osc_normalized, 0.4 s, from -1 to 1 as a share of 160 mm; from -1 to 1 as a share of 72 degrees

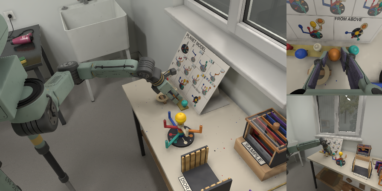R 746 226 41, 51 10 -86, 20 -98 0, 38. Base. Camera 523 -578 801, 7 75 -66, 98 -19 -11

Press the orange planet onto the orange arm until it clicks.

[0.001, 0.001, 0.051, 0.000, 0.000, 0.000, 0.52, 0.000, 0.000, 0.000]
